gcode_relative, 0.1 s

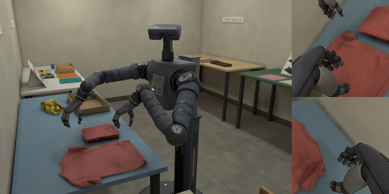R 595 -128 160, 0 0 -100, 98 18 0, 50, tips 15 15 125, 21 79 125, 4 80 125, -12 80 122, -27 82 109. L 377 73 180, -1 0 -100, -87 49 1, 44, tips 15 -17 124, 21 -76 125, 4 -77 125, -12 -77 122, -28 -79 109. Base. Camera 905 1227 724, -48 -83 -30, -87 50 -1

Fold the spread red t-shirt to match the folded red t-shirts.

T1 G91 G1 X8.1 Y3.7 Z-12.6 A0.1 B-0.1 C0.3 S50.0
T2 G91 G1 X-3.7 Y-15.6 Z-12.3 A0.2 B-0.4 C0.8 S43.2
